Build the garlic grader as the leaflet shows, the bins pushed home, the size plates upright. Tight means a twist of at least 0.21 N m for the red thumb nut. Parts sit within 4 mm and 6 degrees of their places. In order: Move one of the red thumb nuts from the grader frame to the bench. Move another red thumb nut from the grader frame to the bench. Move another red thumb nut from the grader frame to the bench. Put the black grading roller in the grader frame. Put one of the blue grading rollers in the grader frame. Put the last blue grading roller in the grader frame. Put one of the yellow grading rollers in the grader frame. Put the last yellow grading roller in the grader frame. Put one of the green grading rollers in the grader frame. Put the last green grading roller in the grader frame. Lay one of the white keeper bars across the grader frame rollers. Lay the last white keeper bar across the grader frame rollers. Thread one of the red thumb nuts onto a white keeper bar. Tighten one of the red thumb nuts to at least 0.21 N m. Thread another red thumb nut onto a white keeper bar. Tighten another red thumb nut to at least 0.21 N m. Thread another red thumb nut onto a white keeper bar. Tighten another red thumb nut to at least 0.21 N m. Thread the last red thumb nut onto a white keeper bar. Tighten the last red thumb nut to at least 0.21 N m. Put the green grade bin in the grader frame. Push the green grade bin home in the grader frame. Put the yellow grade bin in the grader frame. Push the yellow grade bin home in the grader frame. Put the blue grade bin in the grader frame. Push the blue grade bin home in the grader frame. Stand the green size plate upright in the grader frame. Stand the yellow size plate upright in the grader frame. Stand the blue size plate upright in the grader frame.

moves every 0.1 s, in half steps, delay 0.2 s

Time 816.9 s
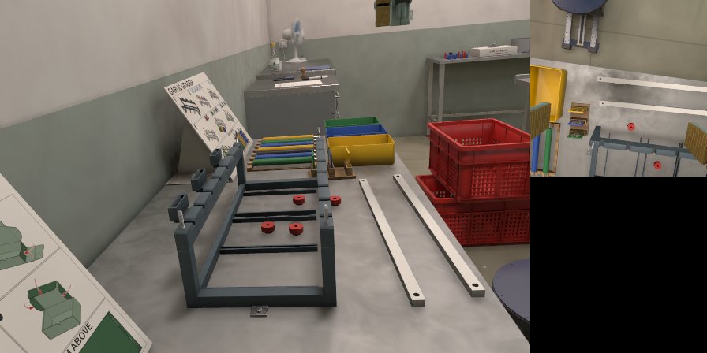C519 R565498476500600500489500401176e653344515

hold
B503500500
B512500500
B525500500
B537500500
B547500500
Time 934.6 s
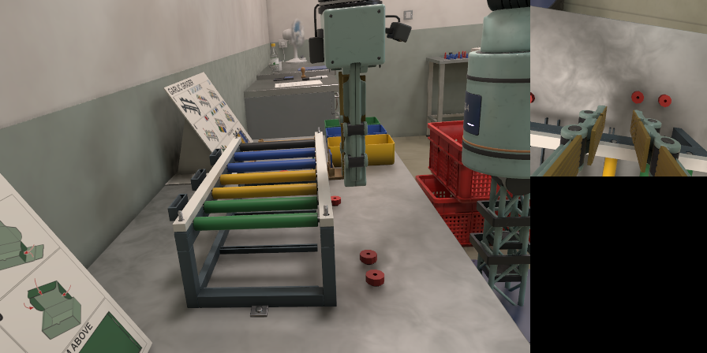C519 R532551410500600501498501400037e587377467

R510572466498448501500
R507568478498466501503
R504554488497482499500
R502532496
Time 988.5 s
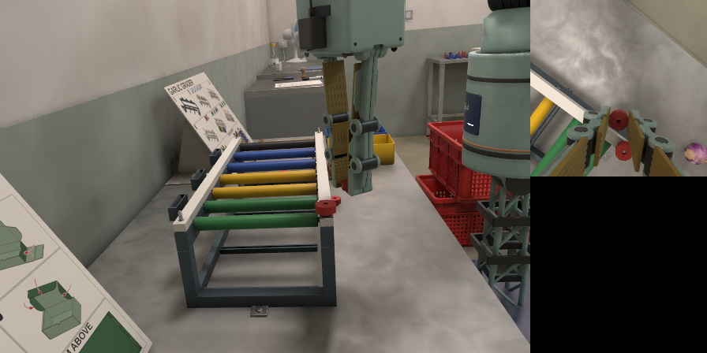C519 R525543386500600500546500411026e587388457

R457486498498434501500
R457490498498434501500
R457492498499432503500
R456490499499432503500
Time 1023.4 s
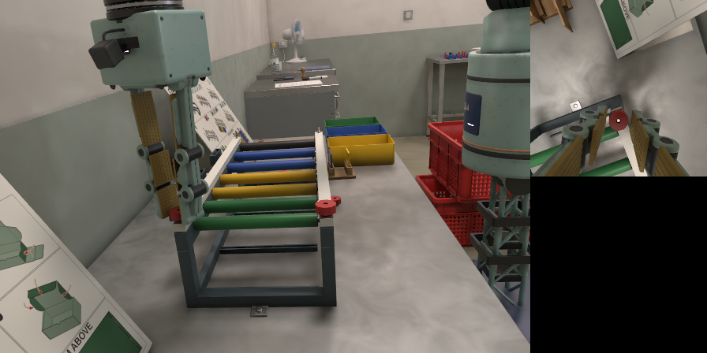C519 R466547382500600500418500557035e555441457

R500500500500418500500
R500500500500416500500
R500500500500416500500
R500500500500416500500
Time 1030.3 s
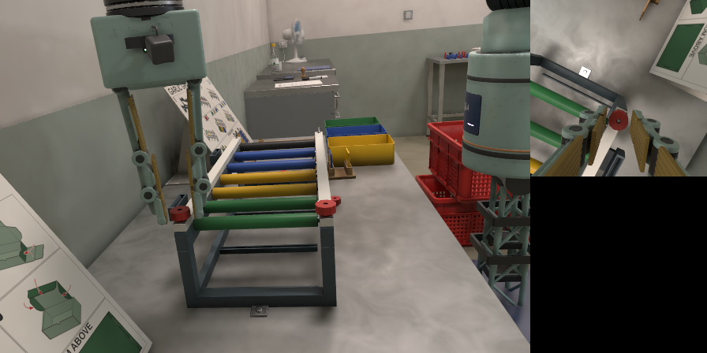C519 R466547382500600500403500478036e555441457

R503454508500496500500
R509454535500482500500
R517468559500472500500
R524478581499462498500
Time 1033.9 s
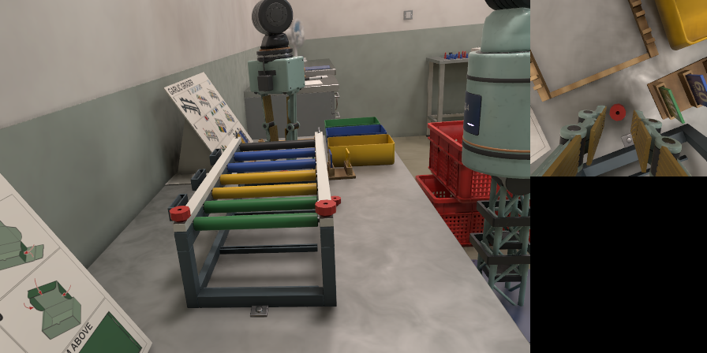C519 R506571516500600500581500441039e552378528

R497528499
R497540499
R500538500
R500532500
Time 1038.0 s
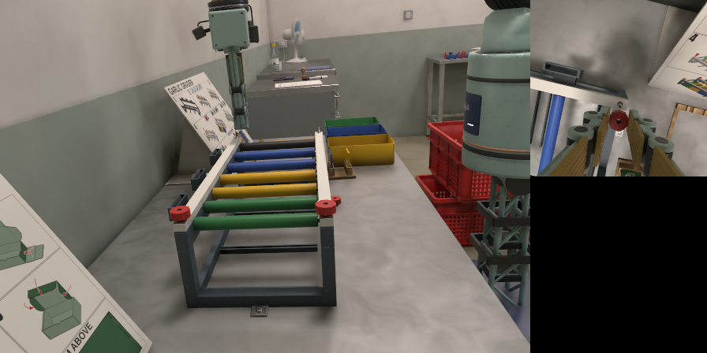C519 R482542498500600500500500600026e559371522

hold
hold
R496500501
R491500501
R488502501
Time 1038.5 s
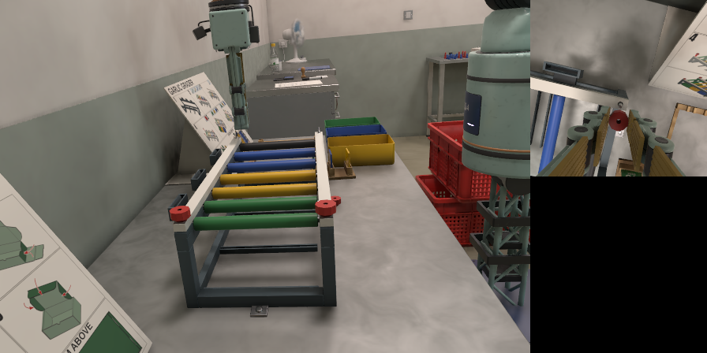C519 R482542498500600500501500600026e559371522

R487502499
R487502499
R490504500
R493506500
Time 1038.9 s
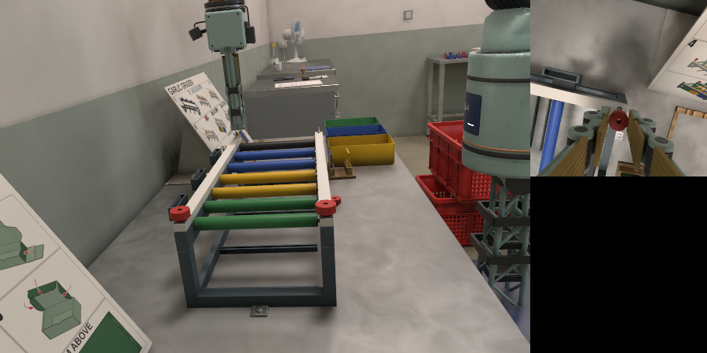C519 R480542498500600500501500600026e558373522

R496508501
R498508501
R500508500
R500508500
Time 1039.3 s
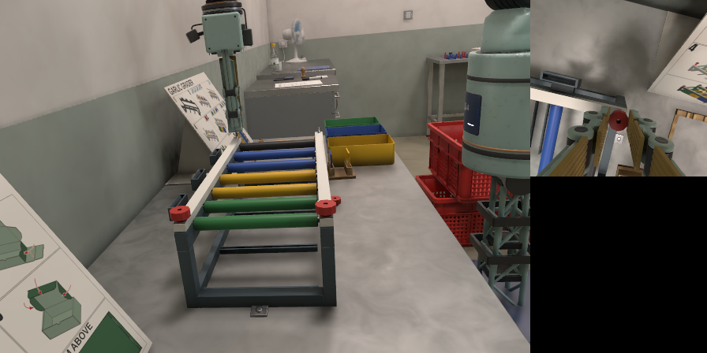C519 R479544499500600500501500600026e557374522

R500510500
R500510500
R500508500
R500506500
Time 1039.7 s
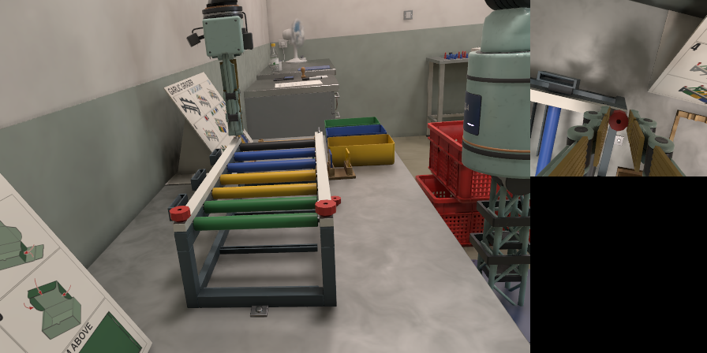C519 R479546499500600500501500600026e556375522

hold
R500500500
hold
hold
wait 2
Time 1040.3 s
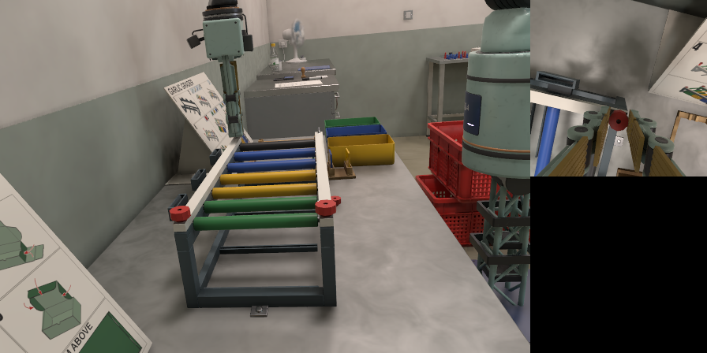C519 R478546498500600500501500600026e556376522

hold
R500500500500534500500
R500500500500568500500
R502500499500582500500
R500500500500582500500
R500500500500582500500
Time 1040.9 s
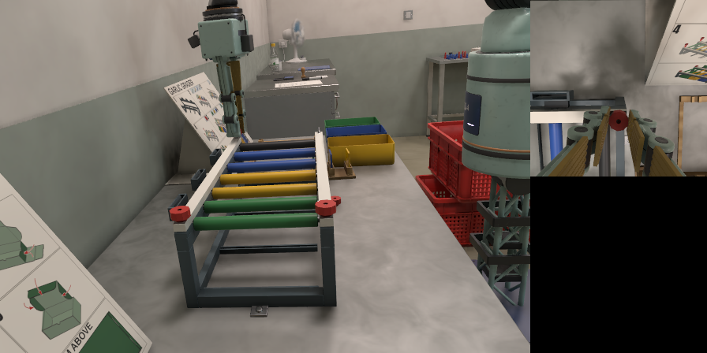C519 R478546498500600500532500595026e556376522

R500500500500584500500
R500500500500584500500
R500500500500582500500
R500500500500582500500
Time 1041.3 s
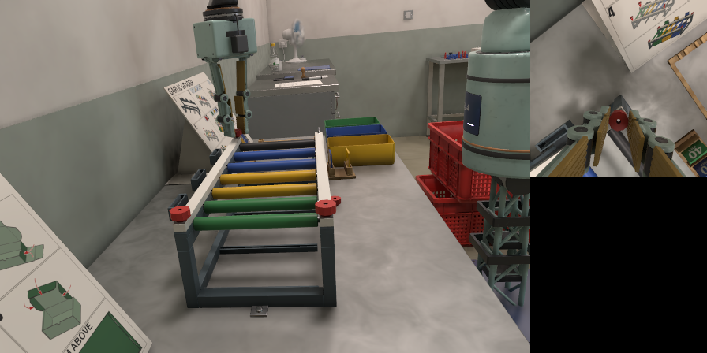C519 R478546498500600500581500558026e556376522

R502500499500584500500
R500500500500584500500
R500500500500582500500
R500500500500584500500
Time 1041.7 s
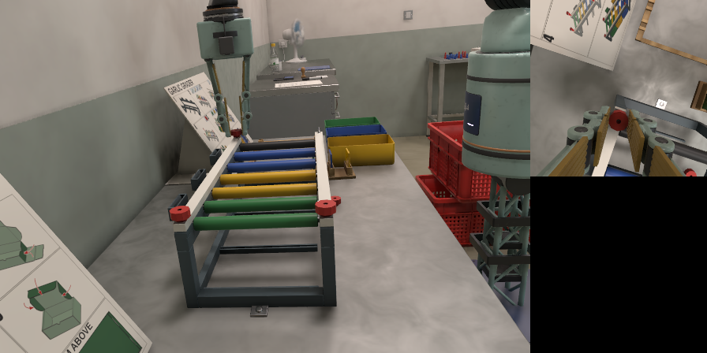C519 R479546498500600500600500500026e556376522

R500500500500584500500
R500500500500582500500
R500500500500582500500
R500500500500584500500
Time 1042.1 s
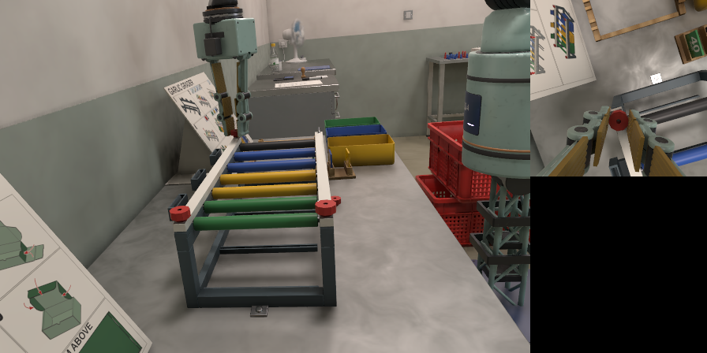C519 R478547498500600500582500443026e556376522

R500500500500584500500
R500500500500584500500
R500500500500584500500
R500500500500584500500
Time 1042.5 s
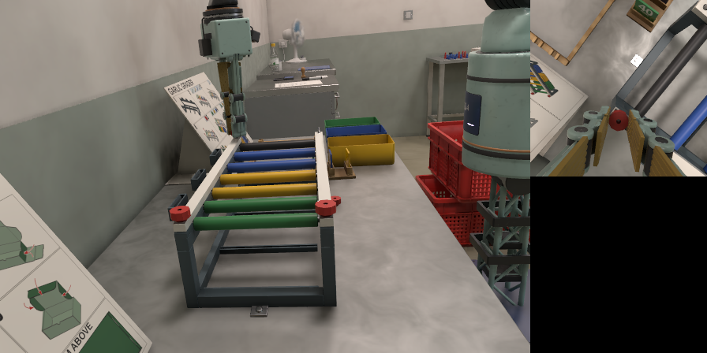C519 R479547498500600500533500406026e556376522

R500500500500582500500
R500500500500582500500
R500500500500584500500
R500500500500584500500
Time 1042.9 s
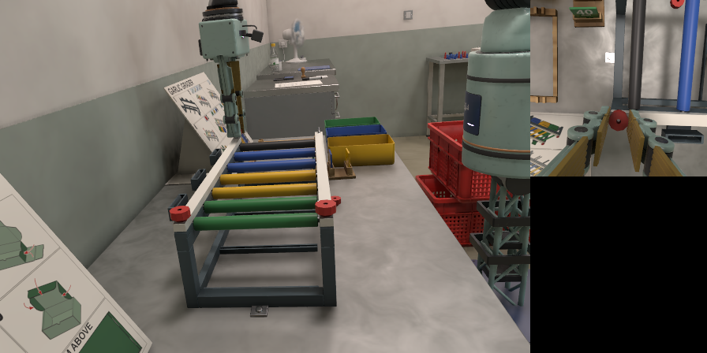C519 R479547498500600500473500404026e556376522

R500500500500582500500
R500500500500584500500
R500500500500584500500
R500500500500582500500
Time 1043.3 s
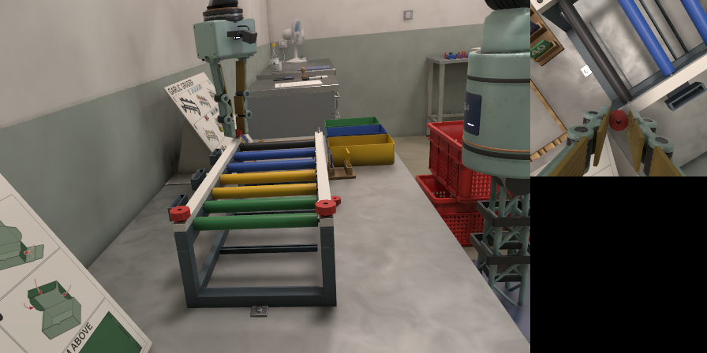C519 R479547498500600500422500438026e556376522

R500500500500584500500
R500500500500584500500
R500500500500584500500
R500500500500582500500
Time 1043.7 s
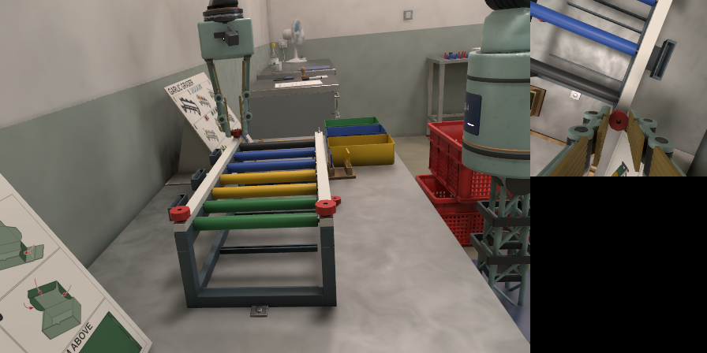C519 R479547498500600500400500495026e556376522

R500500500500584500500
R500500500500582500500
R500500500500578500500
R500500500500574500510
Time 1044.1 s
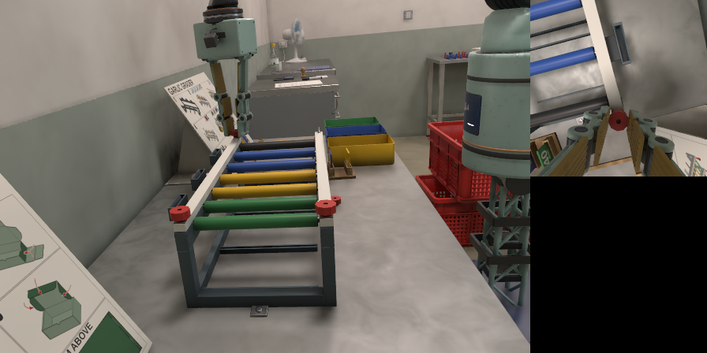C519 R478547498500600500416500554026e556376522

R500500500500548500508
R500500500500518500500
hold
R500500500500496500500
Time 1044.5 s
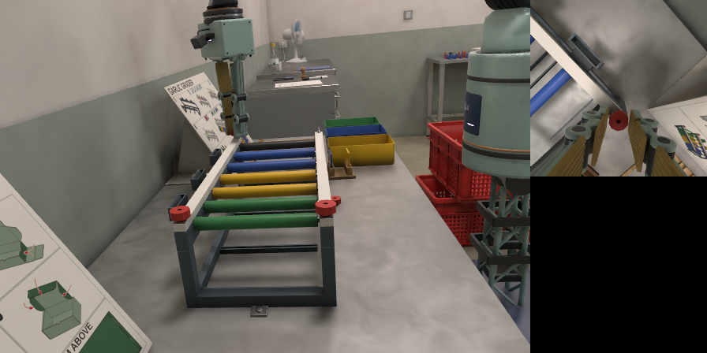C519 R478547498500600500446500584035e556376522

R500500500500468500500
R500500500500436500500
R500500500500420500500
R500500500500416500500
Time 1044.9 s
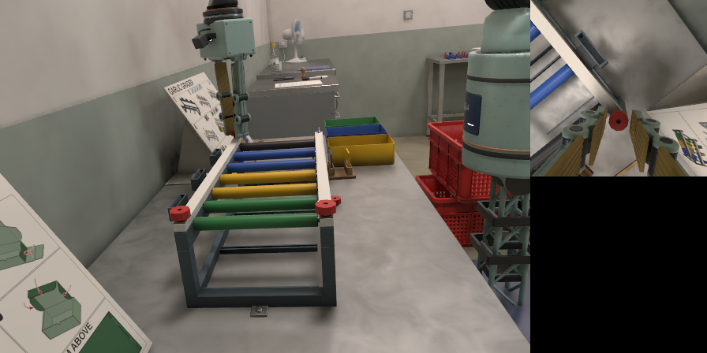C519 R478547498500600500434500575035e556376522

R500500500500416500500
R500500500500416500500
R500500500500416500500
R500500500500416500500
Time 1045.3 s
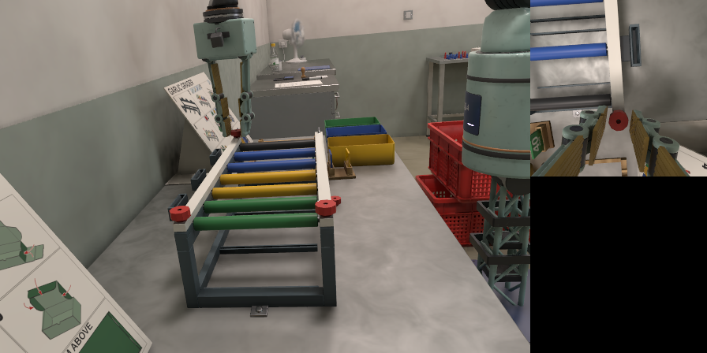C519 R478547498500600500403500523035e556376522

R500500500500418500500
R501500502500418500500
R500500500500416500500
R500500500502416499500
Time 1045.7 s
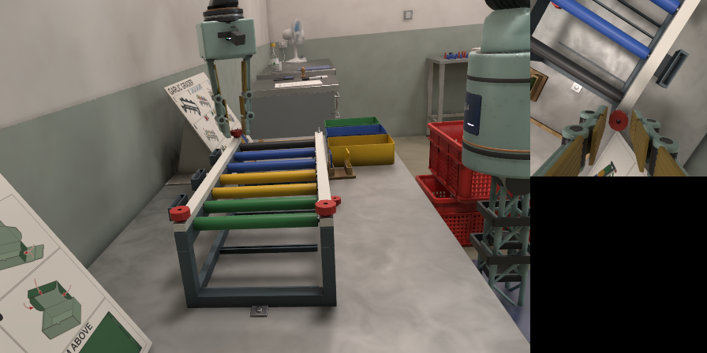C519 R478547498500600500407500462035e556376522

R500500500502416499500
R502500499500418500500
R500498500500418500500
R500500500500416500500
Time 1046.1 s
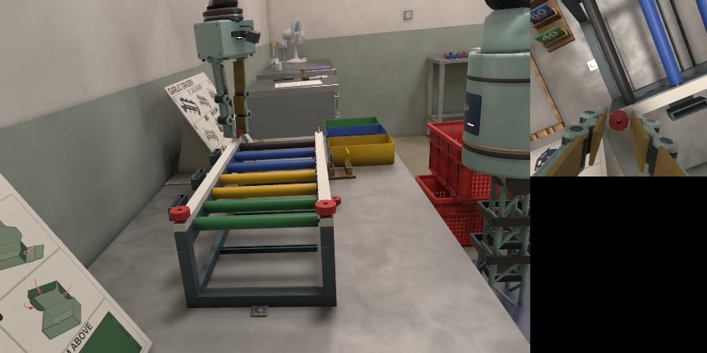C519 R479547498500600500447500415035e556376522

R500500500499416498500
R500500500499416498500
R500500500500418500500
R500500500500418500500
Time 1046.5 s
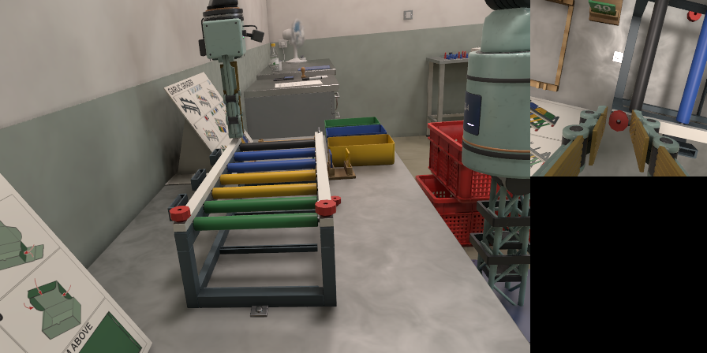C519 R479546498500600500506500400035e556376522

R500500500500418500500
R500500500500416500500
R500500500500416500500
R500500500500416500500
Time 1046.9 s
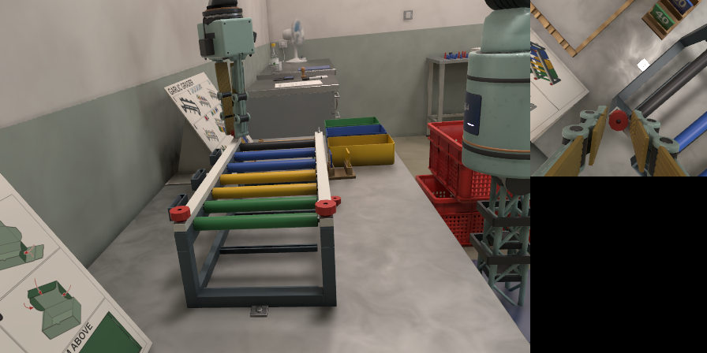C519 R479547499500600500563500422035e555376522

R500500500500418500500
R500500500500418500500
R500500500500416500500
R500500500500416500500
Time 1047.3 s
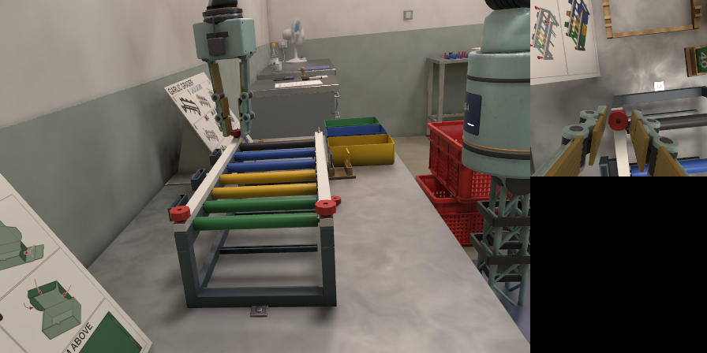C519 R479547498500600500596500473035e555376522

R500500500500418500500
R500500500500418500500
R500500500500416500500
R500500500500416500500
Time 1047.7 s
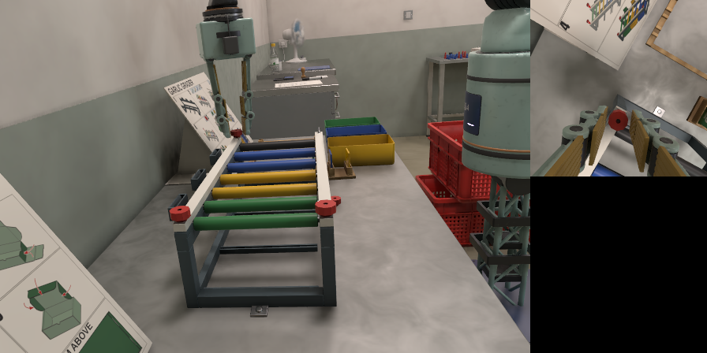C519 R479547498500600500594500534035e556376522

R500500500500418500500
R500500500500418500500
R500500500500418500500
R500500500500422500500
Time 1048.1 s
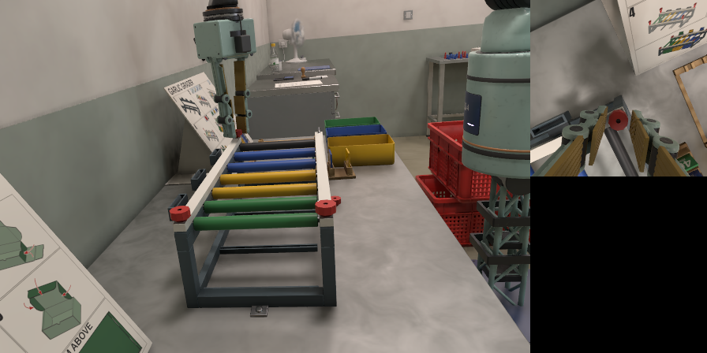C519 R479547498500600500557500582035e556376522

R500500500499430498500
R500500500499454498500
R500500500500482500500
hold
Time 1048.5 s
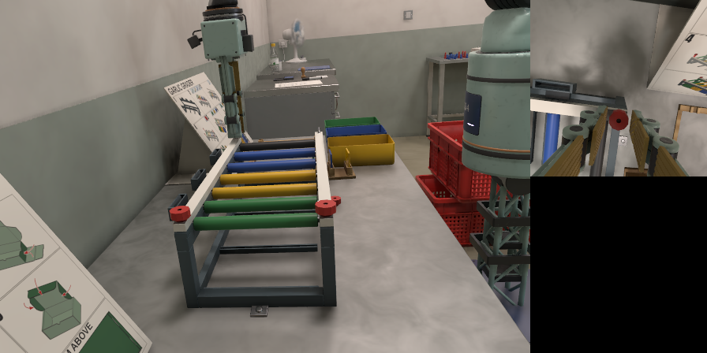C519 R479547498500600500506500600035e556376522

hold
R500500500500500500479
R500500500
hold
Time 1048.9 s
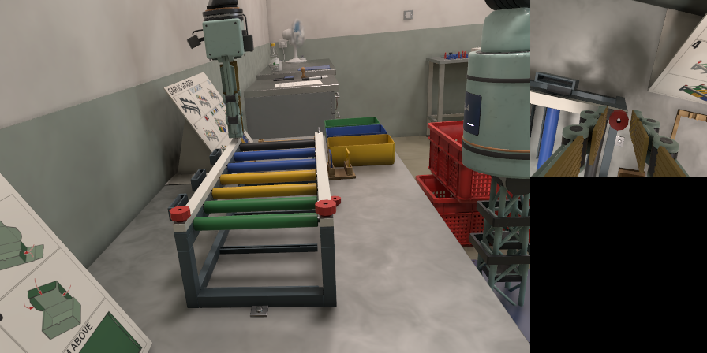C519 R479547498500600500503500600035e556376522

hold
R500500500500502500500
R500500500500528500500
R500500500500562500500
